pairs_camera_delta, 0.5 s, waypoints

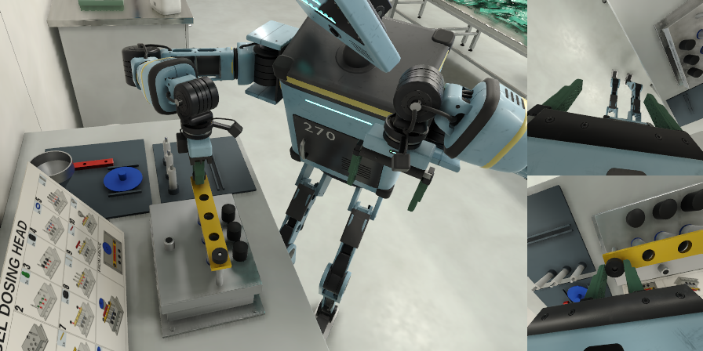R -156 -4 937, -9 76 65, 26 64 -72, 30. L 224 29 745, -8 75 66, -85 -39 34, 110. Base. Camera 1612, 8 -75 -65

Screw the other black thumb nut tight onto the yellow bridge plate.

R: position x=+2 y=+1 z=-1 rotation rx=-5.2 ry=+48.6 rz=+41.3 grip=-9 | L: position x=+1 y=+1 z=+0 | base forward=+0 left=+0 turn_left=+0.0
